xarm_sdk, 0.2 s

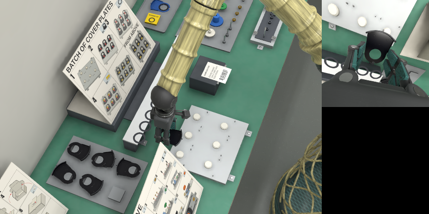R 632 -444 108, 1 0 -100, 80 59 1, 59. Base. Camera 1117 342 1716, -28 -46 -84, -82 57 -4
arm.set_servo_cartesian([632.4, -444.3, 108.5, 179.3, 0.2, 126.5])
arm.set_gripper_position(445)
base.move(0.0, 0.0, 0.0)

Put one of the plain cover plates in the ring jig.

arm.set_servo_cartesian([604.8, -393.4, 108.1, 179.5, 0.0, 125.0])
arm.set_gripper_position(401)
